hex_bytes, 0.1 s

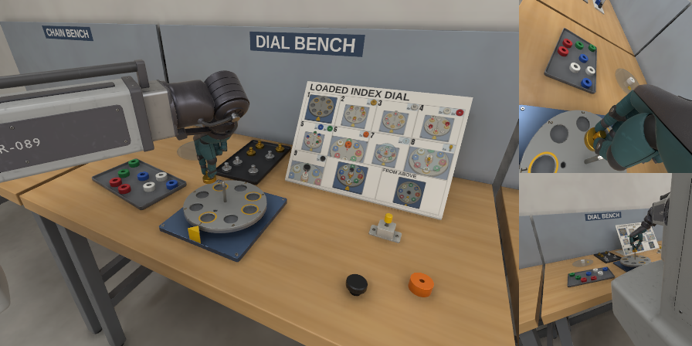R -125 354 634, 1 100 1, -46 -1 89, 0, tips 15 41 122, 23 61 123, 6 47 120, -8 29 65, -17 30 57. Base. Camera 494, -1 50 87, 100 3 0

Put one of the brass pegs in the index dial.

8647748787FC7FF755FFF800800800800800800800800800800800800800800800800800800
